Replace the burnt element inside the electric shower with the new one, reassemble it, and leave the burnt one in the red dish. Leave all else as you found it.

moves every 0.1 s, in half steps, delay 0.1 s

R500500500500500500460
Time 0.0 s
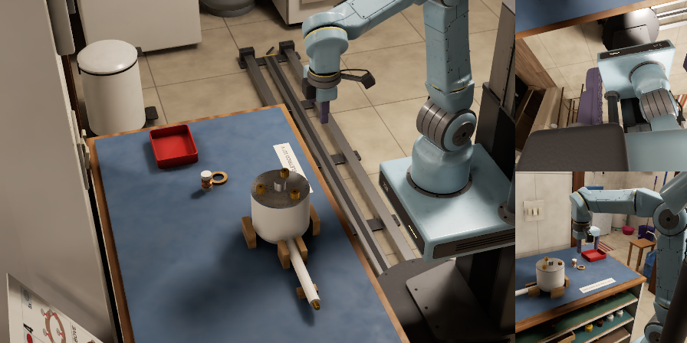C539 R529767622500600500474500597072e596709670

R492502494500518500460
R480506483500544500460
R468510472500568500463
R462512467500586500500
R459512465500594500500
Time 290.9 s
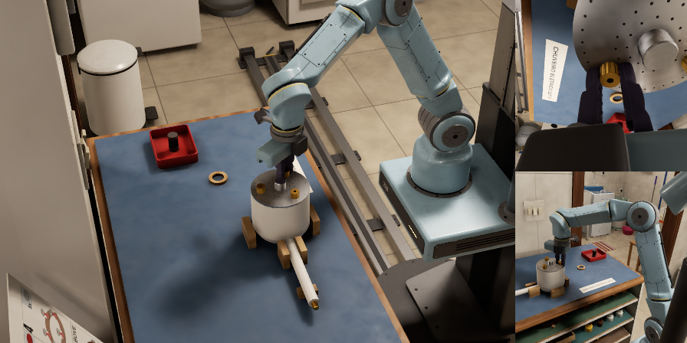C539 R510790608500600500421500439016e565719665

R502500494499604502500
R500500493499604502500
R500500493500602500500
R499500492500602500500
R497500493499602502500
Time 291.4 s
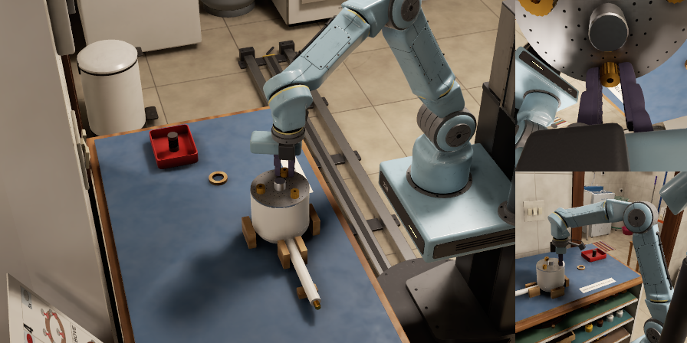C539 R510790606500600500405500531016e568719660

R495500494499600502500
R495500494500604500500
R494500495500604500500
R494500498500606500500
R493498500500610500500
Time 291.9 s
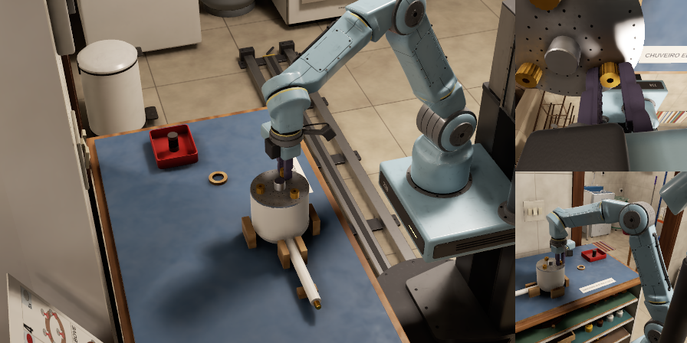C539 R509790605500600500473500596016e570719656

R492498501500608500500
R493498503498606499500
R494498505498606499500
R495498506500608500500
R495498506500610500500
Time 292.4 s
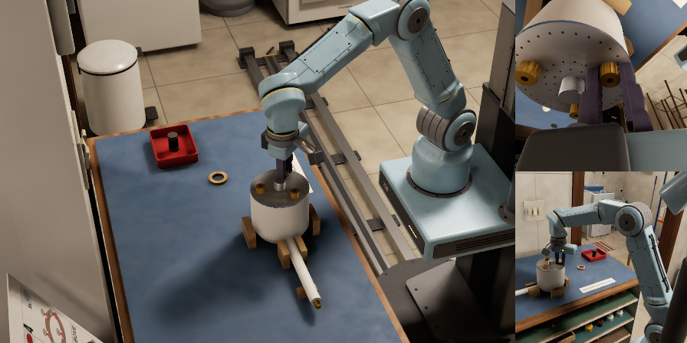C539 R507790605500600500568500573016e571719652

R497498508500608500500
R499498509500608500500
R500498510500606500500
R500498510498606499500
R503500510500608497500
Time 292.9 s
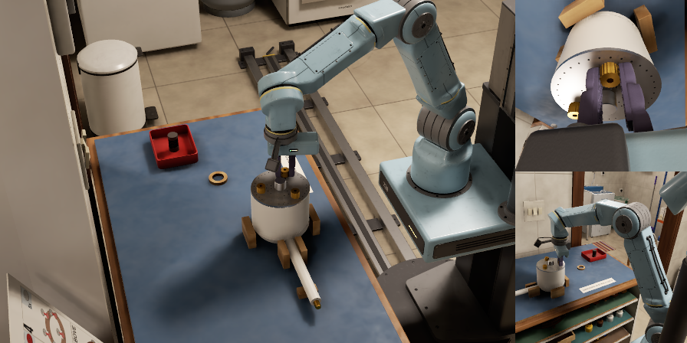C539 R506790607500600500598500481016e574719649

R504500508501608498500
R505498506501598498510
R504498505500560500500
R503500502
hold
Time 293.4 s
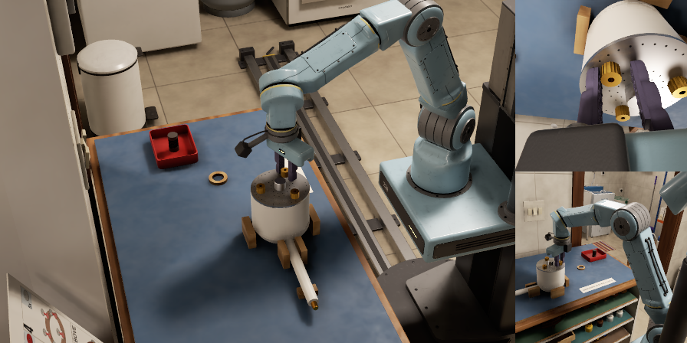C539 R507790608500600500565500424026e577719647

R498500499500490500500
R493500500500452500500
R488500499500416500500
R491500496500398500500
R496500492500394500500
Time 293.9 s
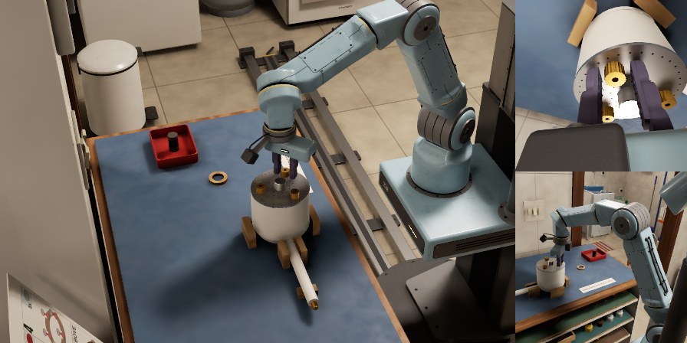C539 R505790608500600500595500468026e574719648

R499502487500394500500
R501502488502394501500
R504500488502392501500
R504498491500394500500
R507500490500394500500
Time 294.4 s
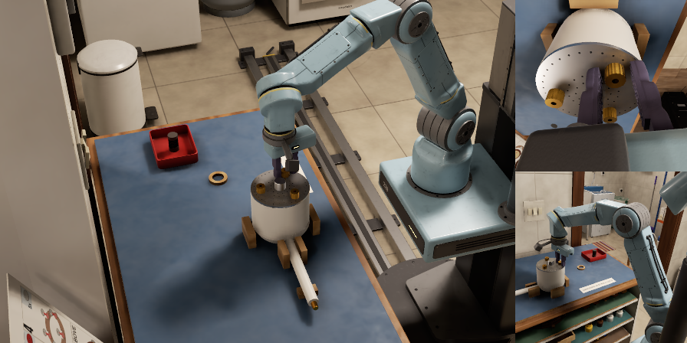C539 R506790605500600500577500563026e571720651

R510500493502394501500
R512500494502392501500
R511500498500392500500
R510500500501394498500e492498521
R510500503502396501500
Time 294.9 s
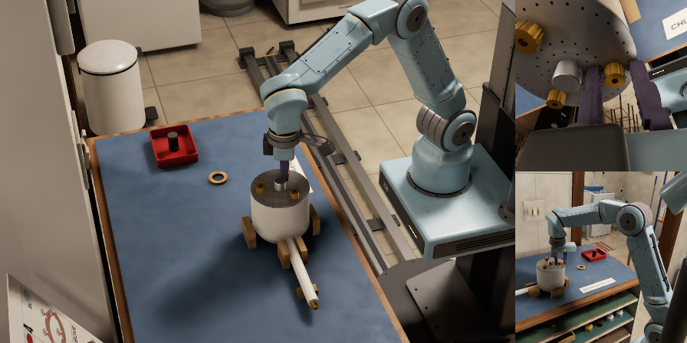C539 R509790603500600500488500599026e569719655

R512502504500394500500
R511500505500394500500
R507500507500394500500
R506500509500396500500
R506500509500398500500
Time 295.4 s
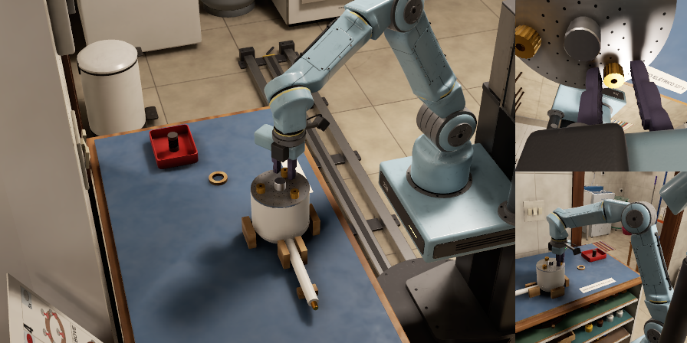C539 R511790605500600500410500544026e569718660

R502500511500398500500
R501500513500398500500
R499500512500398500500
R497500510500398500500
R493500510500398500500
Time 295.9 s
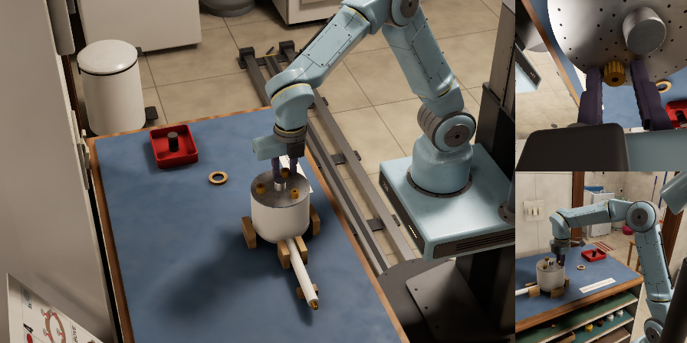C539 R511790608500600500413500451026e567718665

R491500509500400500500
R492500504500398500500
R490500500500396500500
R491500496500412500474
R494500495500452500500
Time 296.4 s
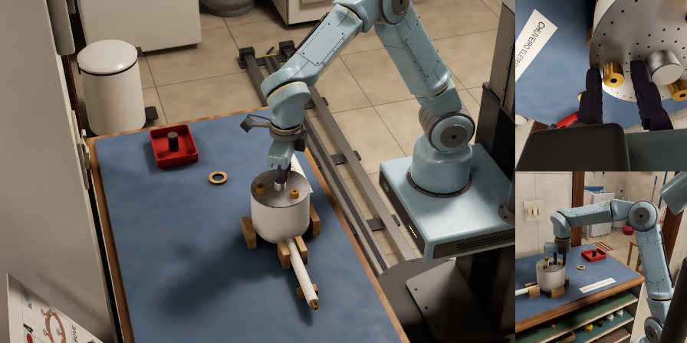C539 R509790609500600500487500401026e562720668

R498500499
hold
hold
R500500500500500500500
hold
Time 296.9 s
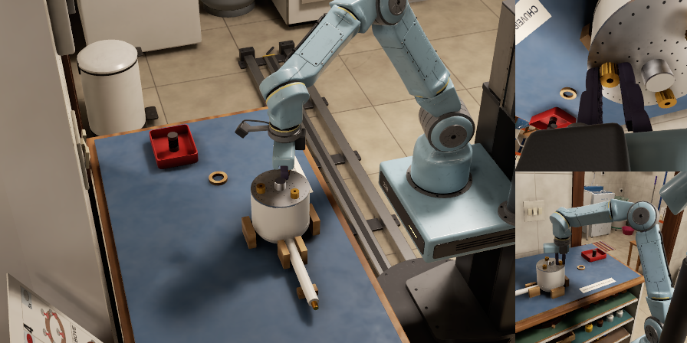C539 R508790608500600500493500400016e562720668

hold
R503500500500544500500
R506500499500586500500
R507500497500600500500
R505500496499604502500
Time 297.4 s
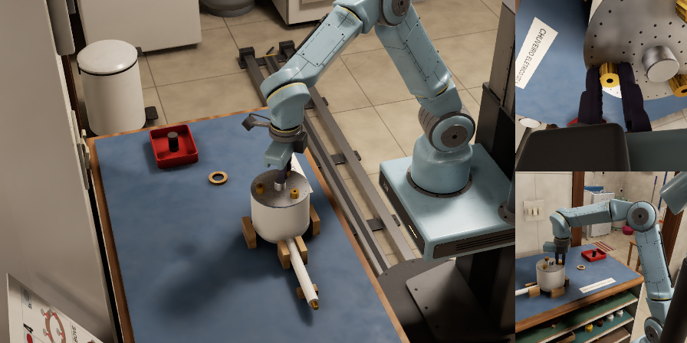C539 R509790608500600500445500416016e564719666

R504500495499604502500
R502500494500604500500
R502500494500602500500
R500500493499602502500
R500500493499604502500
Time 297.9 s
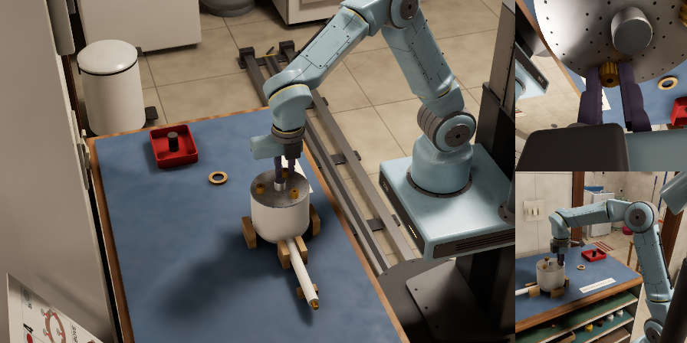C539 R510790607500600500400500498016e568718662

R497500493500602500500
R495500494500602500500
R495500494500602500500
R494500495500602500500
R492500497499604502500
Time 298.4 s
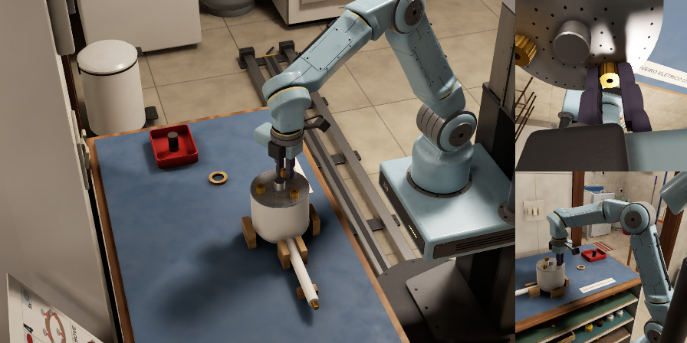C539 R509790605500600500442500581016e569719657

R493500500499604502500
R493500500500608500500
R492500501500606500500
R492500501500606500500
R492500504500608500500
